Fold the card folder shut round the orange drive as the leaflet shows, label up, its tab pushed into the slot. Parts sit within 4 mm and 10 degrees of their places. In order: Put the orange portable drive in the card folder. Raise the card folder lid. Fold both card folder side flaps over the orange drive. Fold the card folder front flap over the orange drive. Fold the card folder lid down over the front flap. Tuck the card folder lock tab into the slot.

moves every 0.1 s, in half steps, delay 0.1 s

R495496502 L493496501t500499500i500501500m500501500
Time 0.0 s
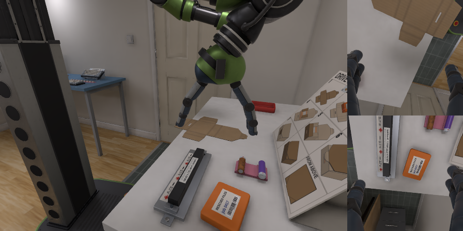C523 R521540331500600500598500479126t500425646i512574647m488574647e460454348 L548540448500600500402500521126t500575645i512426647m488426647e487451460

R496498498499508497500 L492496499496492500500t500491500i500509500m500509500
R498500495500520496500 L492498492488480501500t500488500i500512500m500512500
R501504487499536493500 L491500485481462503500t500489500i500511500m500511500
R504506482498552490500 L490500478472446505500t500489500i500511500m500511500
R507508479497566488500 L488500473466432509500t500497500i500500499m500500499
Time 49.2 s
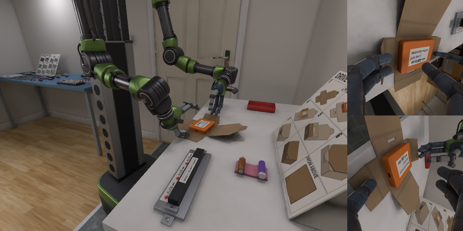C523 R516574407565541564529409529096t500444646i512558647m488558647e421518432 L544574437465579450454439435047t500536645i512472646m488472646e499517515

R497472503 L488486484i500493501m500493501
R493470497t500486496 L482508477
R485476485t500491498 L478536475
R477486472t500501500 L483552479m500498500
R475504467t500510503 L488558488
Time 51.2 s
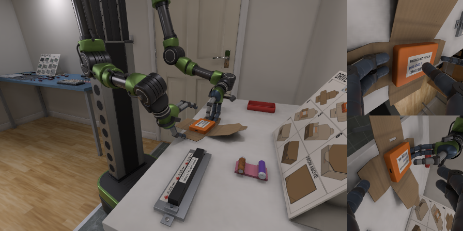C523 R513571404564543563530410530107t500433644i512558647m488558647e420518432 L541581432465579450454439435052t500536645i512467646m488467646e501516513

R516478524t500514502 L496498500i500492501
R516480522t500515503 L496486500
R501484503t500503501 L497472503i500493501
R483486479t500496500 L499456506
R472502468t500494499 L507448518i500501500m500501500
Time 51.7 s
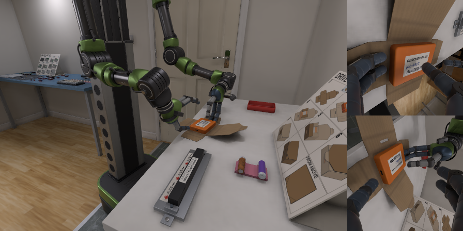C523 R516567407565542564530409529094t500447647i512558647m488558647e420518433 L541580431465579450454439435058t500536645i512461647m488461648e500516514

R472520468 L517450531i500505499m500504499
R483536479 L531468549i500506499m500505499
R491542490 L541488560m500504499
R497534497 L541516560
L533534549
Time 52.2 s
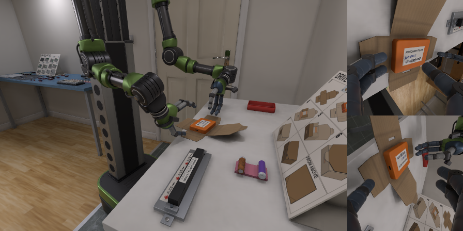C523 R512570402565540564529409528099t500441646i512558647m488558647e420518431 L545572437465579450455438436055t500536645i512464647m488464647e499517516

R499506502 L519546530
L509548515
L500536504
hold
hold
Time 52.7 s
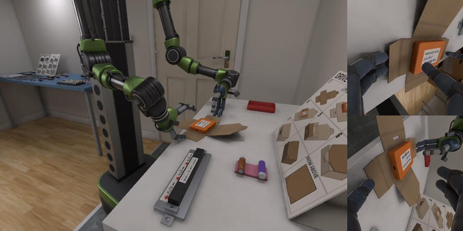C523 R512573402565541564529409529100t500441646i512558647m488558647e420518431 L549580444464579450455438436054t500536645i512464647m488465647e503516515

hold
hold
R497500503500502500500 L499468497500502500500
R496502505500504500500 L497442488500504500500
L480434465
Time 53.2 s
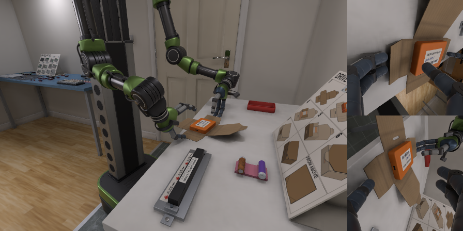C523 R512573402565541564529409528100t500441646i512558647m488558647e420518431 L549579443464579450454438436054t500536645i512465647m488465647e503516515

L461452444
R499500502 L451490437500502500500
L455522443
R499502502 L469546462
R501502503 L481554479
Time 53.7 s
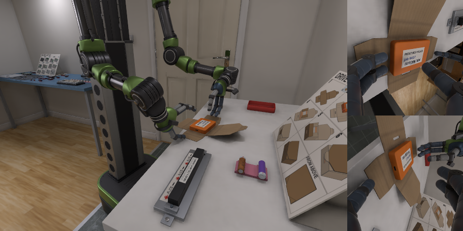C523 R512573402566541563530409528100t500441646i512558647m488558647e420518432 L543574433463579451453439436054t500536645i512465647m488465647e500516514

R502502505 L491550492
R505502509 L496538498
R506500511
R506500511 L499514502
R506500511t500499500 Lm500497501
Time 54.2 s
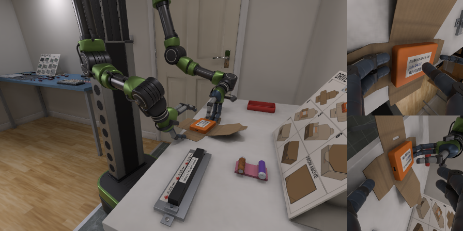C523 R512574403566541563530409528100t500441646i512558647m488558647e420518432 L542581432464579451453439437051t500536645i512468646m488468646e502516512

R506502511 Li500496501m500496501
Li500495501m500495501
L496508500i500493501m500494501
Rt500501500 Lm500493501
Li500492502m500492502
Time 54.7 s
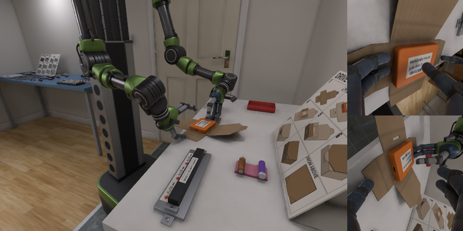C523 R513573404566543562530409530101t500440645i512558647m488558647e420518432 L542581432464580451453439436050t500536645i512469646m488469646e502516512

Li500491502m500491502
hold
Li500490502m500490502
Rt500502501 Li500490502
Li500489502m500489502
